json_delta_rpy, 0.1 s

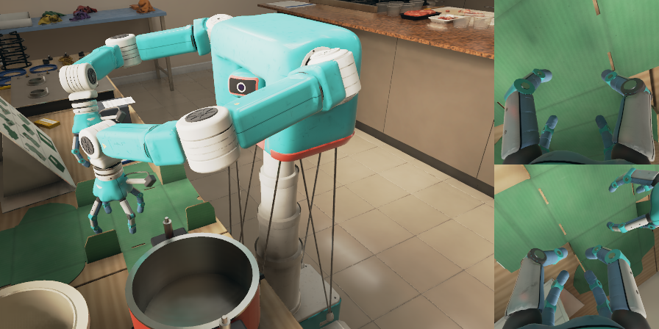R 511 -86 121, 5 30 -95, 96 26 13, 40, tips 0 -27 123, 26 0 123, 0 26 123, -27 0 123. L 504 88 41, 2 -2 -100, -31 95 -2, 95, tips 0 54 123, 54 0 123, 0 -54 123, -54 0 123. Base. Camera 563 896 607, -39 -77 -50, -88 47 -4

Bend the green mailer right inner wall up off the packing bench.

{"right": {"position": {"x": -9.6, "y": -11.8, "z": -1.2}, "rotation": {"roll": -1.4, "pitch": 2.2, "yaw": -7.3}}, "left": {"position": {"x": -6.8, "y": -2.2, "z": -0.5}, "rotation": {"roll": 0.2, "pitch": 0.0, "yaw": -8.4}}}
